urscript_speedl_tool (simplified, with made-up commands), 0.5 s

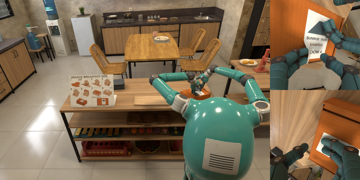R 525 904 1429, -54 83 16, 50 47 -73, 28, tips 0 -23 146, 12 21 146, -12 22 147. L 525 904 1329, 48 85 24, 75 -53 38, 26, tips 0 20 145, 12 -22 147, -12 -23 147. Base. Camera 1813, -3 54 84, 100 6 0

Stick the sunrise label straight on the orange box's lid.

right: speedl(in_tool([0.000, 0.000, 0.000, 0.00, 0.00, 0.00]), a=5)
right: rq_move(190)
right: set_thumb([0.000, 0.000, 0.000])
right: set_index([0.000, 0.003, 0.001])
right: set_middle([0.000, 0.000, 0.000])
left: speedl(in_tool([-0.001, 0.020, -0.027, 0.20, -0.01, 0.01]), a=5)
left: rq_move(194)
left: set_thumb([0.000, 0.003, 0.000])
left: set_index([0.000, -0.002, 0.000])
left: set_middle([0.000, 0.000, 0.000])
set_base([0.000, 0.000, 0.000])
